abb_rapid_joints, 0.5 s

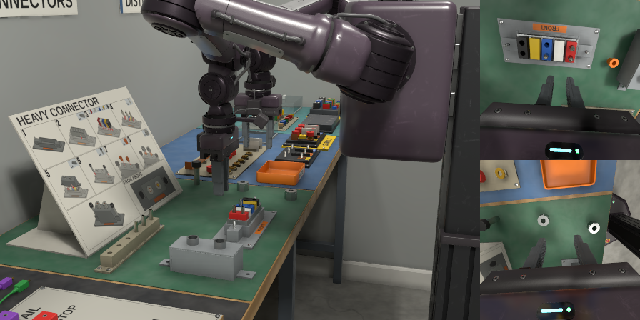R joints 132 56 -130 130 -73 14 -111, 372 -235 132, 0 0 -100, -100 0 0, 47. L joints 110 19 -110 115 -70 12 4, 379 32 97, -1 0 -100, 0 100 0, 21. Torso joints 739. Base. Camera 11 1108 464, 28 -92 -26, -96 -29 0
T_ROB_R: MoveAbsJ [131.9,56.1,-129.9,130.3,-72.9,14.2,-111.3], vmax, fine, tool0;
T_ROB_R: g_MoveTo 47.4;
T_ROB_L: MoveAbsJ [110.0,18.8,-110.1,114.7,-70.2,12.0,4.4], vmax, fine, tool0;
T_ROB_L: g_MoveTo 20.6;
Set_torso [738.7];
Set_base [0.0,0.0,0.0];

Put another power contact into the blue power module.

T_ROB_R: MoveAbsJ [132.0,56.2,-129.9,130.4,-73.0,14.2,-111.4], vmax, fine, tool0;
T_ROB_L: MoveAbsJ [110.7,26.5,-118.1,101.9,-68.3,14.1,-16.7], vmax, fine, tool0;
